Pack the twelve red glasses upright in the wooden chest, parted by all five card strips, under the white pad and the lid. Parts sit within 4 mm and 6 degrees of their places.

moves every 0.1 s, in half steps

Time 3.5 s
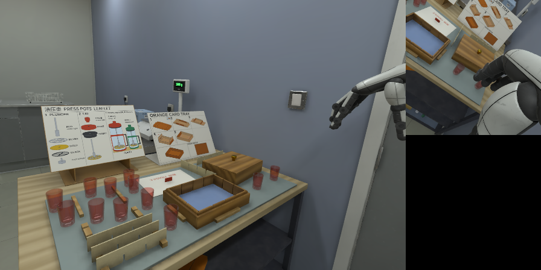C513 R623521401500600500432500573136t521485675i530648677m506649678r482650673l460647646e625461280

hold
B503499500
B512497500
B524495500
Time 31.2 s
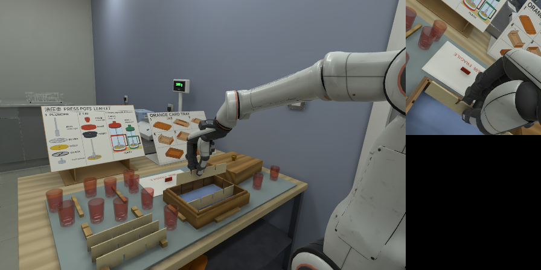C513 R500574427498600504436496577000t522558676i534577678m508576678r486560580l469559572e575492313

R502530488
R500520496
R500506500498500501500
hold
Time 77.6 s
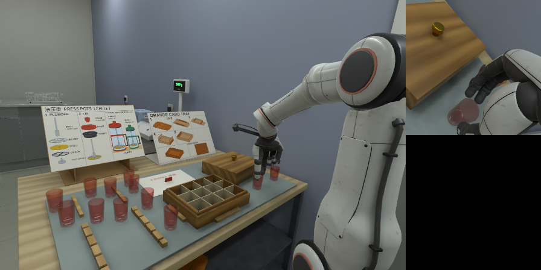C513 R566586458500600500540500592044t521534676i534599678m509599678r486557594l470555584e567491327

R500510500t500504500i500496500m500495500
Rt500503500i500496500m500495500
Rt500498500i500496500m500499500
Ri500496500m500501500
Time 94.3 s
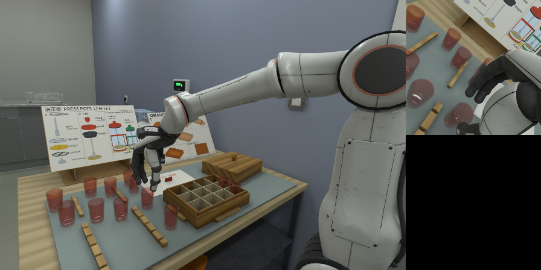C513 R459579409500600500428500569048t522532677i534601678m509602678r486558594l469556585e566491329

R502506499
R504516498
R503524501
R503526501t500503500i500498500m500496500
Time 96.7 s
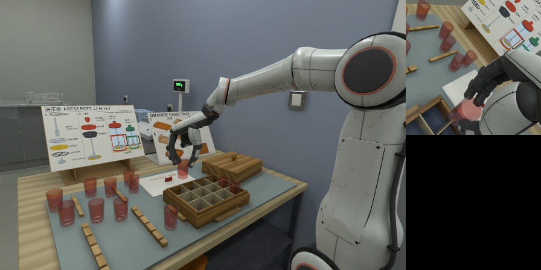C513 R489566430499600500408499539036t522538676i534595678m509594678r486560580l469559573e567491328

R585500557499472498500
R585500557499470498500
R585502557499472498500
R579502553498474496500
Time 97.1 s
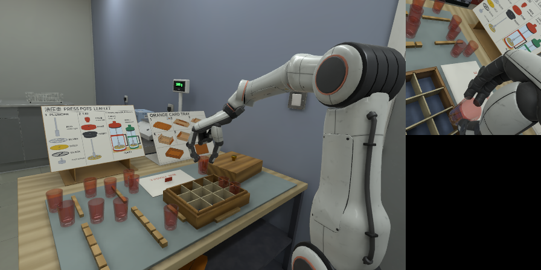C513 R508566442498600500402498518036t522538676i534595678m509594678r486560580l469559573e564492339

R571502548498476496500
R552504534500482496500
R530508520500490496500
R511506506
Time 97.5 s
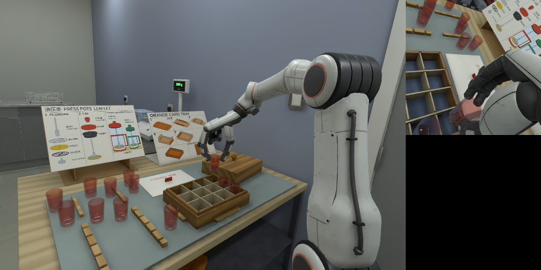C513 R517567449499600500400499507036t522538676i534595678m509594678r486560580l469559573e564494350

R504502500499498498500
hold
hold
R499498498
hold
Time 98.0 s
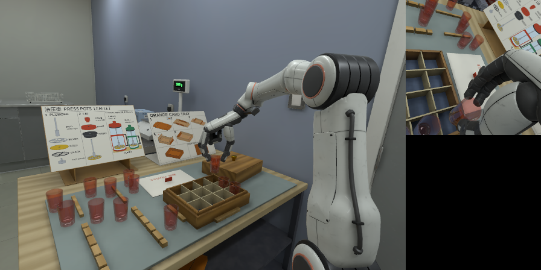C513 R518567449500600500400500506036t522538676i534595678m509594678r486560580l469559573e564494351

R499498498
R498498496
Rt499511498r500501499
hold
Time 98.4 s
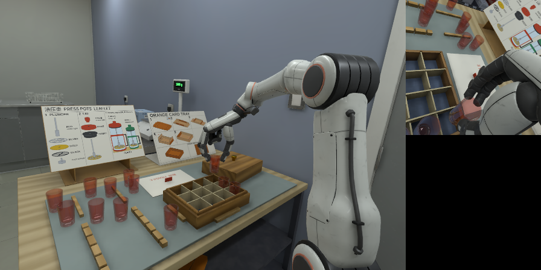C513 R517567449500600500400500506036t522538676i534595678m509594678r486560580l469559573e564494350

hold
R500508500
R500522500
R502538499
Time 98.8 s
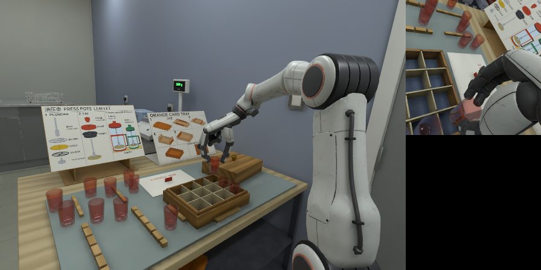C513 R517569449500600500400500506036t521537677i534595678m509594678r486561579l469559573e564494351

R501546497
R501550497
R499548498
R500538500
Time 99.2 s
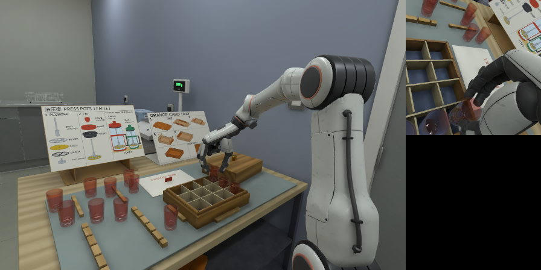C513 R517580449500600500400500506036t521537677i534595678m509594678r486561579l469559573e564494353

R502526499
R502514499
R501510497
R501506497502500499500
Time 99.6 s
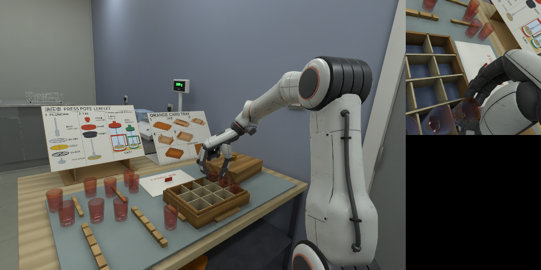C513 R517585449500600500400500506036t521537677i534595678m509594678r486561579l469559573e564495354

hold
hold
Rt501512498
Rt501509498i499496499m499495498
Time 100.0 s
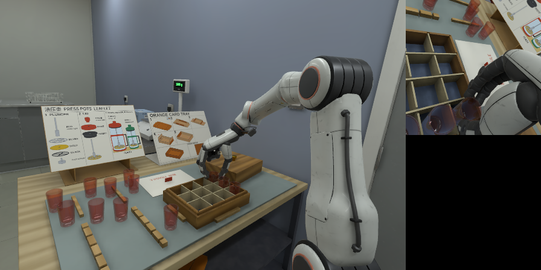C513 R517585449500600500400500506036t522537677i534595678m509594678r486561579l469559573e564495353

Rt500503500i500499500m500498500
R499496498t500499500i500501500m500501500
Rt500499500i500501500
Rt500499500i500502500m500502500
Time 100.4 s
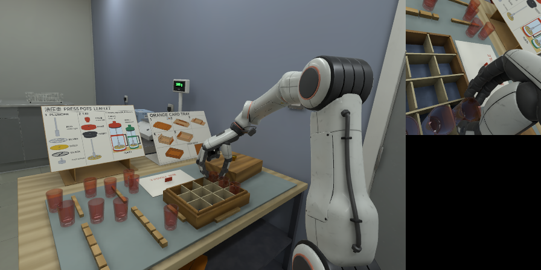C513 R517585449500600500400500506039t522535677i534596678m509595678r486561579l469559573e564495353

R502498499t500498500i500503500m500502500
Rt500495500i500505500m500506500r500499502l500499502
Rt500496500l500500504
Rr500497508l501497507
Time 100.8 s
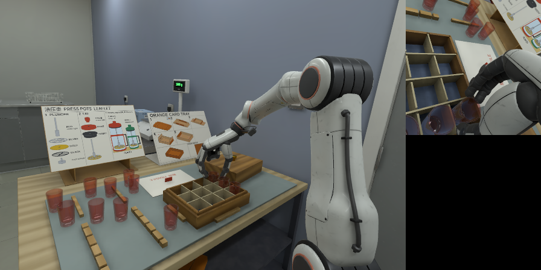C513 R517585449500600500400500506049t521531677i534601678m509601678r486560582l469559576e564495353

Rr500498506l500499504
R501492497l501498506
R501478497r500500503l501498504
R499458498l501498504
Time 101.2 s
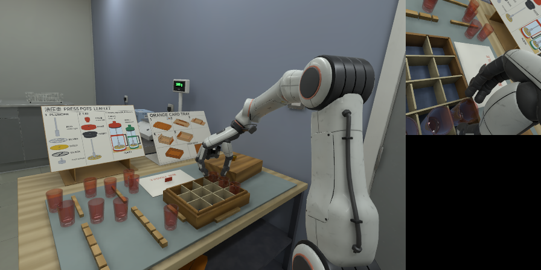C513 R517582449500600501400500506049t521531677i534602678m509602678r486558589l470555583e564494353

R498438496r500500503l501500502
R494428485r500500503
R486426471r500500503l500500501
R476438454r500500503
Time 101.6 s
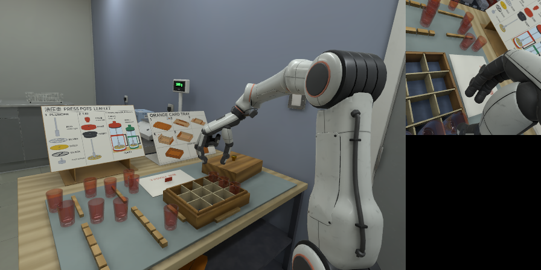C513 R515567445500600501400500506049t521531677i534602678m509602678r486557592l470555584e564493347

R466454436
R460472423
R455486415
R453496411
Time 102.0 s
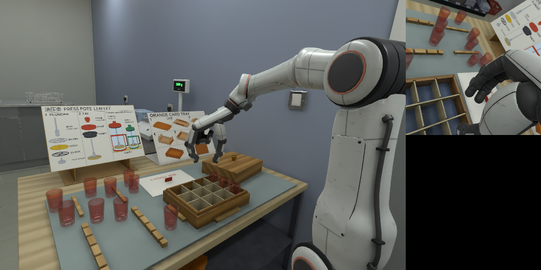C513 R506562428501600501400501506049t521531677i534602678m509602678r486558594l469555585e566491333

R453500411
R452498409
R453498411
R453500411
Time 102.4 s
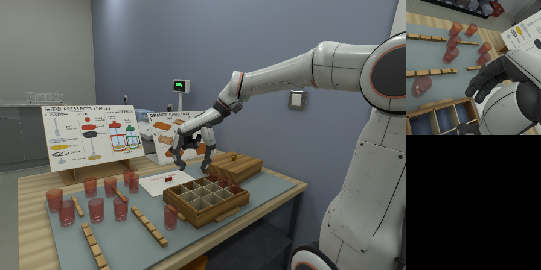C513 R495562408501600501400501506049t521531677i534602678m509602678r486558594l469555585e571491319

R453500411
R455510417
R460530422
R468550435
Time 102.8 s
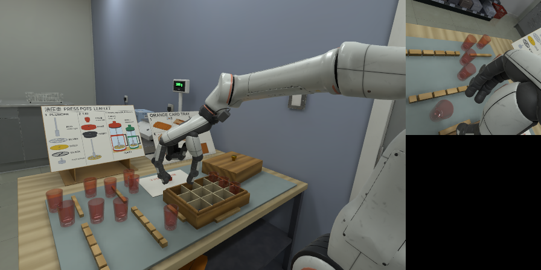C513 R486566390501600501400501506049t521531677i534602678m509602678r486558594l469555585e579493311

R477566458
R488566477
R497548493
R500526500
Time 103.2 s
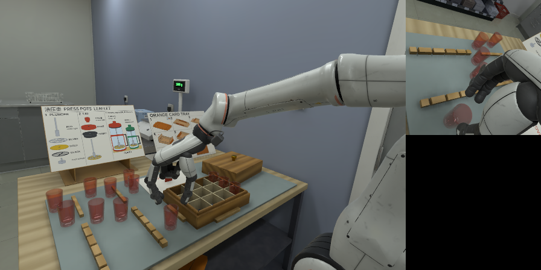C513 R483578385501600500400501506049t521531677i534602678m509602678r486558594l469555585e581494311

R501510502
hold
hold
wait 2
R503500501
